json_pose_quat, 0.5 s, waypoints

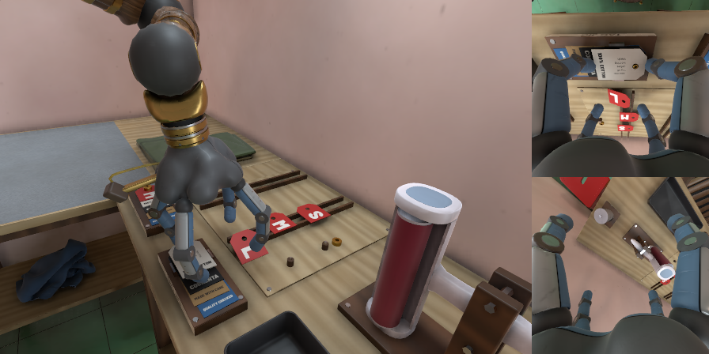R 645 -424 317, 0 0 -100, 0 100 0, 195, tips 0 -110 179, 109 0 179, 0 109 179, -109 0 179. L 434 -13 44, 16 -3 -99, -74 66 -14, 115, tips 0 69 179, 69 -1 179, 0 -66 179, -67 0 179. Camera 304 -397 365, 44 77 -45, 87 -48 3
{"right": {"position": [0.645, -0.424, 0.317], "rotation": [0.001, 0.000, -1.000, 0.000], "gripper": 0.195, "thumb": [0.000, -0.110, 0.179], "index": [0.109, 0.000, 0.179], "middle": [0.000, 0.109, 0.179], "ring": [-0.109, 0.000, 0.179]}, "left": {"position": [0.434, -0.013, 0.044], "rotation": [0.069, -0.410, 0.908, -0.049], "gripper": 0.115, "thumb": [0.000, 0.069, 0.179], "index": [0.069, -0.001, 0.179], "middle": [0.000, -0.066, 0.179], "ring": [-0.067, 0.000, 0.179]}}

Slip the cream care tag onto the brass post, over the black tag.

{"right": {"rotation": [0.001, 0.000, -1.000, 0.001]}, "left": {"gripper": 0.131, "thumb": [0.000, 0.077, 0.179], "index": [0.078, -0.001, 0.179], "middle": [0.000, -0.076, 0.179], "ring": [-0.077, 0.000, 0.179]}}
